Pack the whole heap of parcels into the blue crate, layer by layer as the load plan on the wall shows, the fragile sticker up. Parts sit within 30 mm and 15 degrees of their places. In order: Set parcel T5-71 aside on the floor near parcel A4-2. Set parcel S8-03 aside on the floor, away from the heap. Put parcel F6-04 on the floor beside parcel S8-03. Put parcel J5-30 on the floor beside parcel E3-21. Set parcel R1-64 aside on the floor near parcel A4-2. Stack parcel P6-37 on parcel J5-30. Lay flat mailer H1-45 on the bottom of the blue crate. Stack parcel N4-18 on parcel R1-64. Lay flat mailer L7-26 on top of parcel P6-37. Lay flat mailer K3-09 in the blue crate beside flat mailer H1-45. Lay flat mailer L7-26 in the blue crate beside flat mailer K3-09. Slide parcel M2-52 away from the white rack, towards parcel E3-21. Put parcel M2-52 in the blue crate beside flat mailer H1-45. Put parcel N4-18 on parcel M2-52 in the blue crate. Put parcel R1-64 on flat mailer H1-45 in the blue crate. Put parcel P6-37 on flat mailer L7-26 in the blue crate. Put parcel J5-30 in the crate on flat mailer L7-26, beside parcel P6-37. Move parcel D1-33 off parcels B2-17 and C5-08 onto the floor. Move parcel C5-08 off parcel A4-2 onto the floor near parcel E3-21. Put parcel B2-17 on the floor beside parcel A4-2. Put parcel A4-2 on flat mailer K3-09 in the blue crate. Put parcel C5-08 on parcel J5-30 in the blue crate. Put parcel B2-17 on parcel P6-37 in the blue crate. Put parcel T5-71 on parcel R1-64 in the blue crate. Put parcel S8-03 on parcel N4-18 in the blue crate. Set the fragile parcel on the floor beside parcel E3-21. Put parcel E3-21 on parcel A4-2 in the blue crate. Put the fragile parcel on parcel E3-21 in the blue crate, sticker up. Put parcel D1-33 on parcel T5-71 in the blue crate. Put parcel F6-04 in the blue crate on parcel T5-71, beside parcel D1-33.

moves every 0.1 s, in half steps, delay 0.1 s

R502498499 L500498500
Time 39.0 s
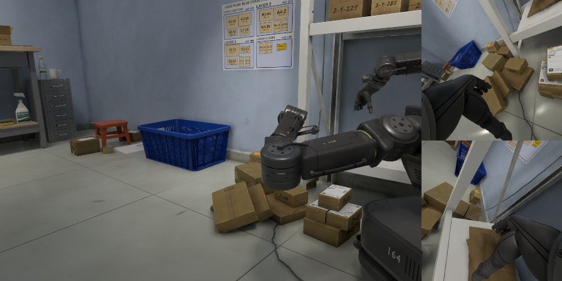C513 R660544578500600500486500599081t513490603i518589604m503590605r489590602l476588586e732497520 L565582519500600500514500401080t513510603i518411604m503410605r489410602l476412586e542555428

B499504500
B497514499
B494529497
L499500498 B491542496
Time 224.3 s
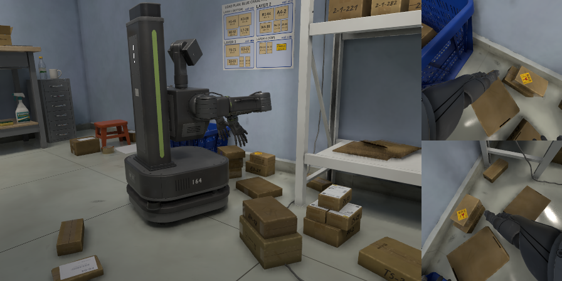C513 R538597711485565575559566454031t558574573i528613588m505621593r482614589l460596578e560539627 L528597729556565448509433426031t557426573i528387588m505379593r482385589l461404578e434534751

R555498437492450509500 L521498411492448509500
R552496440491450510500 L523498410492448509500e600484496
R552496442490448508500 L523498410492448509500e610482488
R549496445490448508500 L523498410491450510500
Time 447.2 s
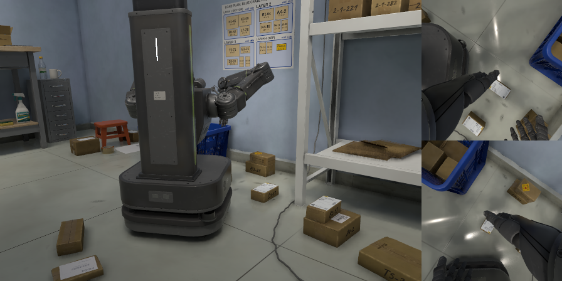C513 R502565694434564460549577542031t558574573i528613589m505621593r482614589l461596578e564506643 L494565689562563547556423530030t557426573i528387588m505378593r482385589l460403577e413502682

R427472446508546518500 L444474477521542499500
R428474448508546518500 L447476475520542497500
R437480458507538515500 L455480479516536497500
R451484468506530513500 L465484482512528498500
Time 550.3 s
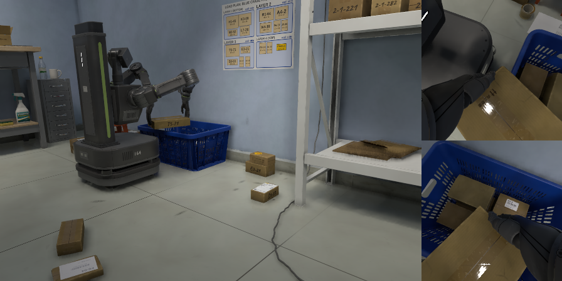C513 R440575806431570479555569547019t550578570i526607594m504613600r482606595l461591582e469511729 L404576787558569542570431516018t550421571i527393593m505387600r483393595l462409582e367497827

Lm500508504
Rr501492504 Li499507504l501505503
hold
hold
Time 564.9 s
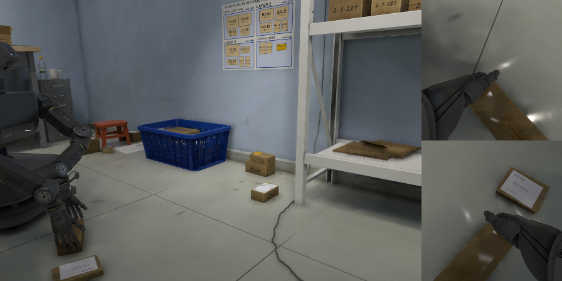C513 R361646526487568573539571441031t558574573i528614588m505621593r482614589l460596578e298553496 L352646554536568436507430429031t558426573i527386588m505378593r482386589l460404577e335577634

R497510509i499497502m500494504r501494505l501497502 L503510491i500505504r501506505l501503502
R494504513i500496503m500493505r501494505l501495504 L506502485i499506504m500504503r501505504l501504503
R494500515i499494504 L506500485m500506504r501505503l501505504
Ri500499501m500498502r500499501l500499500 Li500501500m500501500r500500499l500501501
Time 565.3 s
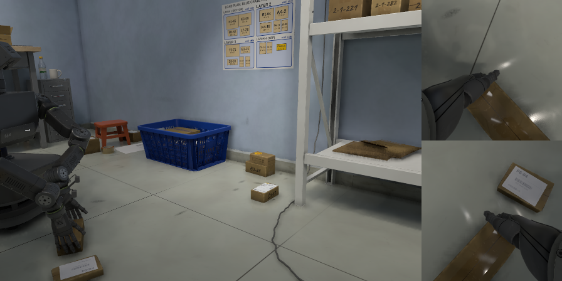C513 R361649527487568572539570441027t558574573i527610591m505615598r483608594l461593580e299555497 L352649552535568436507430429026t558426573i527392593m505383597r483392594l461407580e333579632

Rt499501499i500499501m500497502r500497502l500499501 Lt499500500i500503502m500501501r500502501l500502501
Rt497502499i500497502m500494504r501494503l501497502 Lt499499500i499505504m500503502r500504503l501503502
R498498507t496503499i499495504m500492505r501492505l501496503 Lt498499499i499506505r500505504l501504503
Rt496503499i499494504m500491505r501492505l501495503 Lt498498499i499507505m500506504r500506504
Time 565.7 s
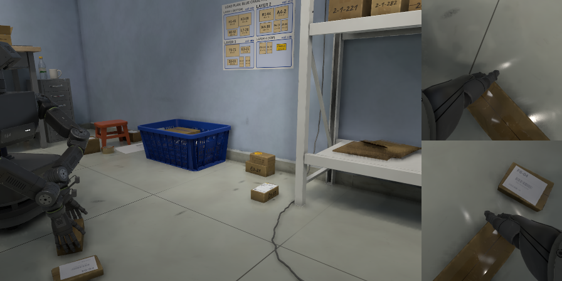C513 R361649528488569572540570440025t556574572i527609592m505615598r483608594l461593580e299555497 L352649552535569436507430428025t557426573i527391592m505385598r483391594l462407580e333578631

Rt496503499i499494504m500492504r501492505l501495503 Lt499499500m500506504l501504503
R499496509t497502499i500495503m500493504r501494504 L502494493t497498499m500506504r501506503
R499484509i500497502m500495503r500495503 L502484493t499499500m500505503
R499468509t506496502m500500501r500499500l501498501 L502466493t500501500r501504503
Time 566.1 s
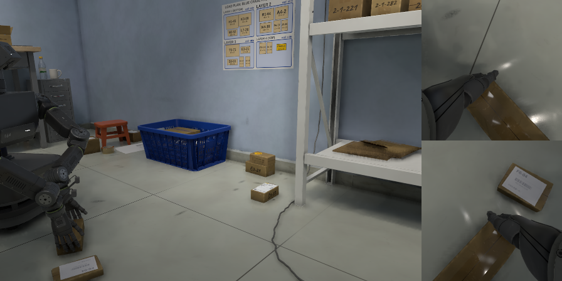C513 R361649528488569571540569440019t552578571i526607594m504612600r483606595l462591582e299554497 L352649552535569437507431428022t555424572i527392593m505387600r483393595l462408581e333578631

R497440509l501498502 L502440493t500501500m500504502
R497418509i499496502l501497502 L502416493t500501500i500505503r500503502l500502501
R496396508m500497501r501497502l501496503 L502394493t498498499m500503502
R499384509i499494503r501496503l501495504 L502382493t496497498e537442509
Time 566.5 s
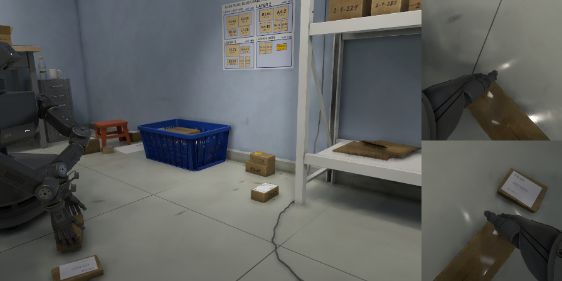C513 R361642528488569571540569440025t557574573i527608593m504615599r483608594l462592581e297550495 L352642552535569437507431428021t554424572i527393593m505387600r483393595l462409582e335576632

R498378507i500494504m501496502l501494504 L502376493i500504503m500503502e540426506
R498376507i500493504r501495503l502494504 L502374493t498499499e540410501
R496372508i500493504m501496502l502493504 L502370493496500499500t499500500l501502502e539394497
R497366509i499493504 L503366495i499506504m500505503r501505503l501503502e535380499
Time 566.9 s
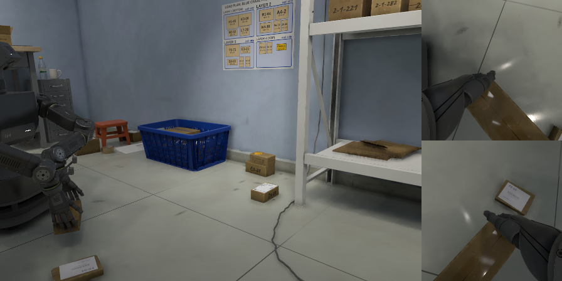C513 R361625528488569571540569439024t558574573i527607593m505613599r483607595l462591582e293541491 L352625552535569437507431428020t550421570i527392593m505386599r483392594l462408581e341566633

R497362509m500497502r500496503 L503362495i499507504l501504503e529372499
R497360509i499493504m500497502l502494503 L500360494i499508505m500507504r501507504l501505503e520372497
R497362509503498503500e483464493 L500360494496498499500e511372496
R497366511503496503500r501496502l502494503e484454497 L499364492496496499500r500506504e501376491
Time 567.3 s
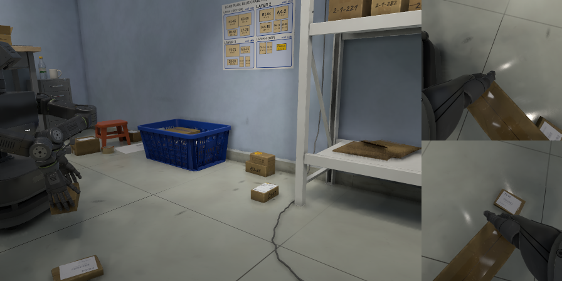C513 R361604528488569571540569439023t558574573i527606594m505612600r483606596l462590582e288532488 L352605552535569437507431428019t550421570i527392593m505386599r483393594l462408581e346547633

R502380512505488503500i499493505r501495502l502493504e495456504 L497378491496486499500i500506504m500505503r500505503l501503502e494388487
R507396515504478501500m500497502 L491396486495478497500i500505503m500504502r500504502l500502502e483398476
R512418517504466501500i499492505 L486418484495468497500m500503502r500504502e475408470
R515436518504460501500 L485436482495462497500i500505503l500503502e471422463
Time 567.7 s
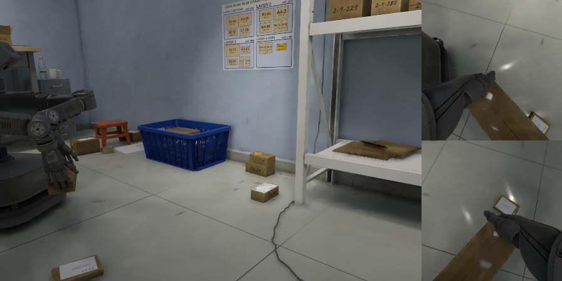C513 R361586528484569570542569441022t558574573i527606594m505612600r483605595l463590582e286525488 L352586552538569439511431429019t550421570i527392593m505386599r483393594l462408581e346529632

R512454517503464503500 L488452483497464497500i499507504m500505503r500505504e471440465
R508468516503472503500 L493466485497470497500i499508505m500507505r501507505l501505503e478462472
R503480514e516490511 Li499509505m500508505e485478482
Re509492508 Li500508505
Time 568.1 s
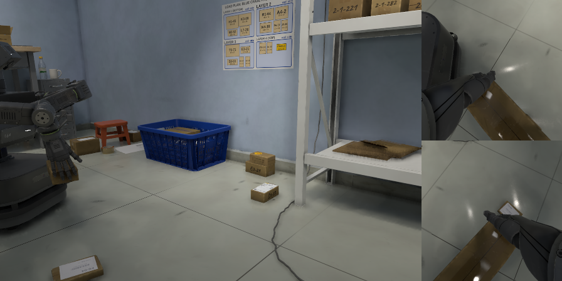C513 R364578529472569566552569450022t558574573i527605595m505612600r483605596l463589583e290522491 L350578550548569447523431431020t550421570i527391592m505386599r483392594l462407581e342518627

Ri498492504 Lm500507504
Rl501493504 L504496494m500506503r501506503
Rm500498502r500497503 Lm500505503
Li500506504r500505503l500503502
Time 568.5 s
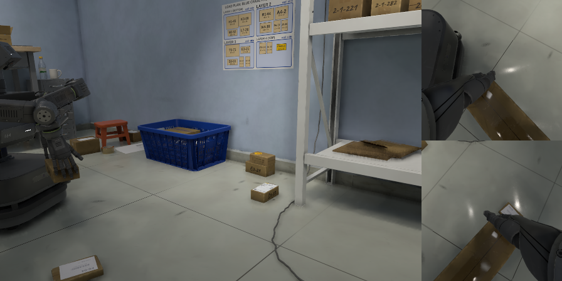C513 R364576529469569565554569452022t558574573i526605595m505612600r483605595l462589583e291521492 L349577550550569449526431432019t550421570i527392593m505386599r483393595l462408581e341517626

Rm500498501l502493504 Lm500504503
Lr500504503 B503502504
Ri499492504 Lm500505503r500505503 B509505511
Li500508505m500506504r501507504 B517509520
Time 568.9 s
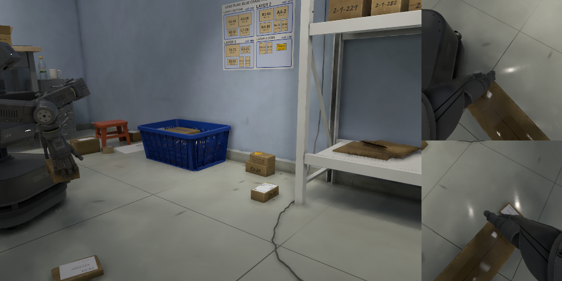C513 R365576529469569565554569452022t558574573i526605595m505612600r483606596l462589583e292521492 L349577550551569449526431432020t550421570i527391592m505385599r483392594l462408581e342517627

Ri499492504r501496501 Lm500507504l501505503 B524513528
B530517535
B535520543
Rl503493504 Ll501503502 B541523550
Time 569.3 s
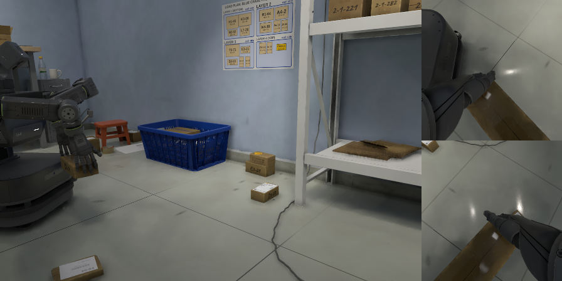C513 R380576541464569563557569456022t558574573i526605594m505612600r483605596l462589583e311521499 L364577561554569453531431434019t550421570i527392593m505386599r483393595l462408581e350517637

Li499507504m500505503r500505503l500503502 B546527556
Rm500499501 Li499506504m500504502 B551530561
Li500506504r500504503l500503502 B554533566
Rl502492504 Li500506504 B557535571
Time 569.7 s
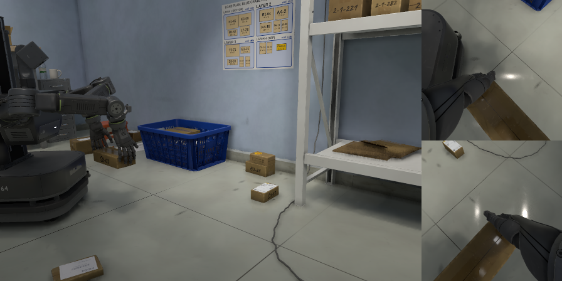C513 R410576571455569556564569466022t558574573i526605594m505612600r483605595l463589583e348521518 L390577588561569462541431440020t550421570i527392593m505386599r483393594l462408581e365517660

Ri499492505 B560537574
Li500507505m500505504r501506504 B562538576
R492500507503500503500r500497502 Li500508505m500506504r501507504l501504503 B563539578
Li500509505m500507504 B563539579
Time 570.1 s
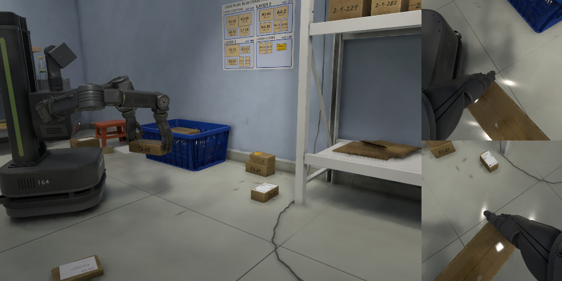C513 R442576617444569545569569480022t558574573i526605595m505612601r483605596l462589583e393521552 L419577630568569476552431450020t550421570i527391592m505385598r483392594l462407580e379517695

Li500510505m500508504r501508505l501505503 B563539578
Rm500499500 Li500509505 B563538576
Li499507505m500506504r500506504 B561537575
Li499506504m500504503r500505503l500503502 B558535572
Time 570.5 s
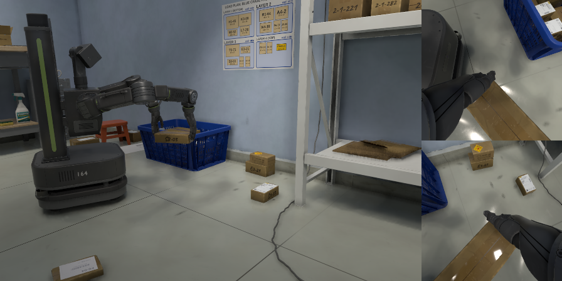C513 R464576673435569532572569497022t558574573i526605595m505612600r483605596l462589583e431521598 L439577680572569492562431463019t550421570i527393593m505387599r483393595l462409581e385517734

Lt508505502i499503502m500501501r500502501 B555533568
Ri499491504 Li499504502 B552531563
Rr501497502 Lt506504502i499505503m500503502r500504501l501504503 B548529559
Li499507504r500505502l501506504 B543525553
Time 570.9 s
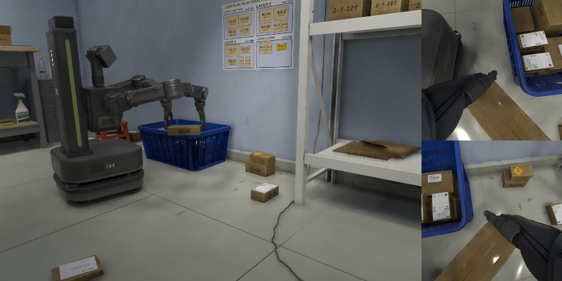C513 R473576725430569518571569511022t558574573i526605595m505612600r483605596l462589583e455521645 L447577727572569506568431476024t555425572i526391592m505385598r483391594l462407581e384517769

Ri498492504m500500501r500498502 Li499508505m500505503r500506503 B538522546
Rm500501500r500498502l502493504 Li499509506m500506503l502507504 B532518538
Li499509506m500506503r501506504l502508505 B526514530
Li499510506m500506504r501506504l502508505 B519510523
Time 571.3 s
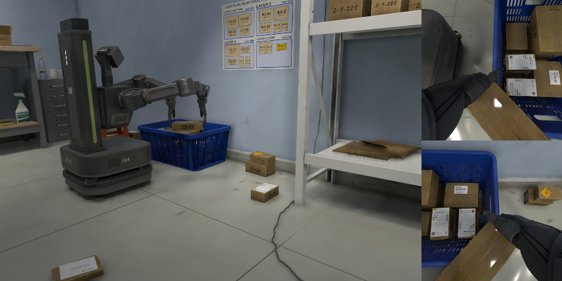C513 R473577761428569508569569521022t558574573i526604595m505612600r483605596l462589583e466521680 L447577760570569516571431486025t558426573i526392592m505386599r483392594l462408581e378517793

Rm500499500 Li499510506m500506504r501506504l502508505 B512507515
Li499510506r501506504
Ri499491505 Li499511506m500506503l502508504
Lr500506504l502508504
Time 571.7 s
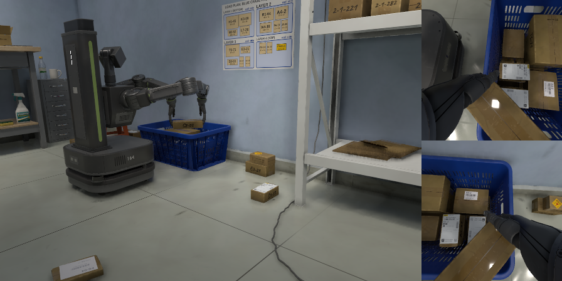C513 R472576774428569504568569524022t558574573i526605594m505613600r483606596l462590583e469521692 L446577771570569519572431490023t558426573i526393593m505387600r483394595l462410582e375517801

Rr501496502 Li499511506
Rm500499501
R487500500499500504500i499490506l503491505
Lm499504503
hold
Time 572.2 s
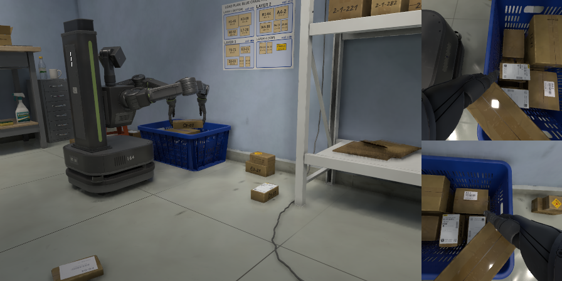C513 R472576773428569505568569524023t558574573i526606594m505613600r483606596l462590582e469521692 L446577771569569519572431489022t558426573i527395594m505389600r483395596l462411583e376517801

Rm500498501 Lr501505502
Rr500495502l502490505 Li498511506
Ri498489506
Lm500504502
hold
Lr500504502
R485498501i499489505 L508498504
R479500507499504504500 L502498512500502494500
R470500517499508504500r501497502 L492498528500506494500i498512506m500503502
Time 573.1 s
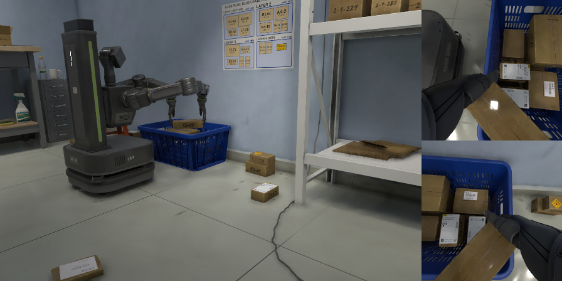C513 R472576773428569505568569524022t558574573i526605595m504612600r483605595l462589583e469521692 L446577771569570519572431489022t558426573i526395594m505389601r483395596l462411583e376517801

R455502534499516504500 L475500553500514494500l502506504e458486546
R439502550499524504500l503491505 L460500577500522494500r501503503e435462558
R425502565499532504500 L446500598501530496500e415450567
R415502575501536504500m501499501 L438500611499534496500m500503501e399460576
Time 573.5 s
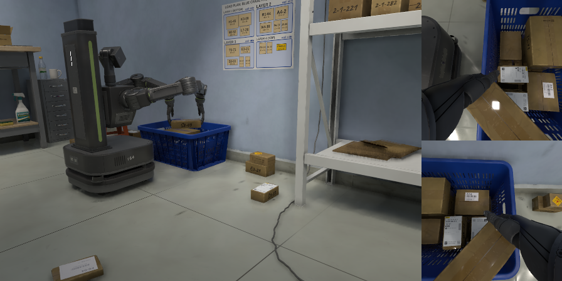C513 R468577778429570509570569520022t558574573i526605594m504612600r483605596l462589583e469520694 L442577776571569515571431485022t558426573i526395594m505388600r483395596l462411583e370515806

R411502581502538506500 L436500617499536496500
R408504584502538506500 L435502619499536496500
R406502584502540506500i499489506l503490504 L435502619501538496500i499513506
R404502585502540506500 L435502619498538494500r500504502
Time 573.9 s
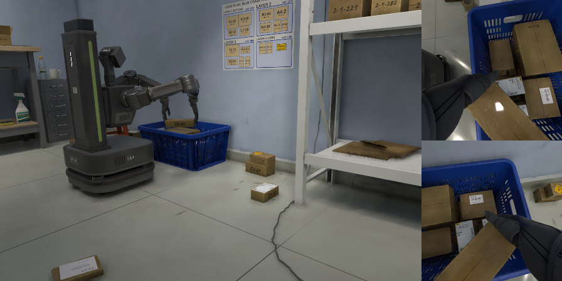C513 R458577789432570522572569507022t558574573i526605594m505612600r483605596l463589583e467518703 L432577793572570501567431472022t558426573i526395594m505388600r483394596l462411583e354510818

R404502585501540504500e465476585 L436502617498538494500m499503502
R403502588501538504500 L436504617498538494500r500504501l502507503
R403502588502538506500m500499500 L438502616501538496500i498513507
R403504588502540506500r500497502l502491505 L440502615501538496500e396528529
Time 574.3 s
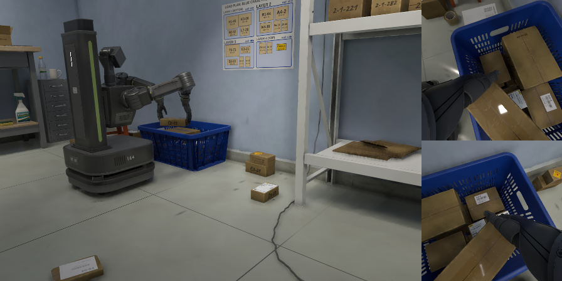C513 R446578802438570535572569492022t558574573i527605595m505612601r483605596l463589583e463514715 L421578811571569486560431460022t558426573i527395594m505389600r483395596l463411583e336513829

R401502588504540505500 L439502613501536496500m500502502e404528522
R402502590503540503500m499499501r500498502 L441502613498536494500e415530516
R403504589503538503500 L441506608498536494500
R407510586503536503500l502491505 L446512603498536494500
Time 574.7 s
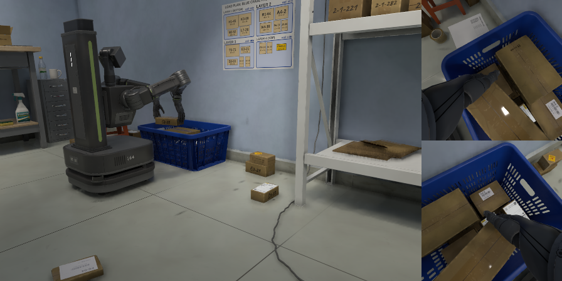C513 R433578815446570547569569477022t558574573i526605595m505612600r483605596l463589583e455511729 L410578829566569473551431449022t558426573i526395595m505388601r483395596l463412583e320517833

R421532573506530504500 L457534584499530496500m500502501r500503502
R437556557506524504500 L470556561499522496500l501506503
R458586537l502492504e475564551 L484586533i498513506r500502502
R472608522r501498501e487576538 L494608513l501505503
